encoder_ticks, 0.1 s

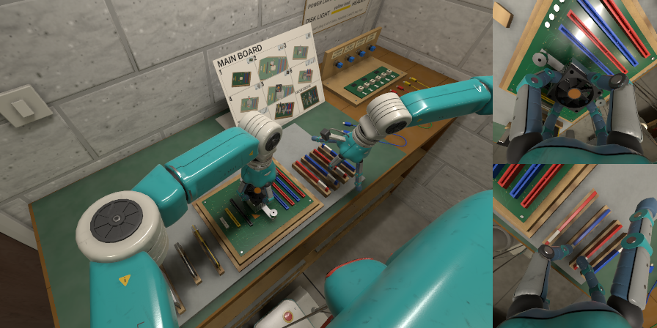R joints 49 81 -54 135 -106 72 -25, 369 -286 959, 24 14 -96, 6 -99 -13, 13, tips 0 -14 123, 95 0 110, 0 13 123, -90 0 114. L joints 91 13 -79 76 -89 83 -13, 428 -56 961, -1 0 -100, -6 -100 0, 52, tips 0 32 123, 33 0 123, 0 -34 123, -33 0 123. Torso joints 480. Base. Camera 158 162 1521, 51 -35 -79, -58 -81 -2
2607,2966,1436,3586,839,2863,1763,13,0,-14,123,95,0,110,0,13,123,-90,0,114,3087,2191,1144,2908,1036,2996,1898,52,0,32,123,33,0,123,0,-34,123,-33,0,123,480,0,0,2048

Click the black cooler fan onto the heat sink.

2607,2966,1436,3586,839,2863,1763,13,0,-13,123,97,0,108,0,13,123,-95,0,110,3083,2189,1141,2905,1033,2993,1897,38,0,3,108,-7,0,100,0,7,100,7,0,100,480,0,0,2048
